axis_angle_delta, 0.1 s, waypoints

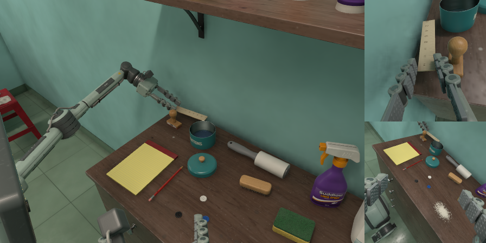R 281 -256 334, 64 56 -53, 69 -72 7, 116. L 787 242 58, 27 -82 -50, -95 -31 0, 31. Camera 147 -477 743, 53 56 -63, 68 -73 -8

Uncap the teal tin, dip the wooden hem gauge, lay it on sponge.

left position: 0.0 0.1 0.2; rotation: -0.28 0.96 0.08 0.5; gripper: 1.5
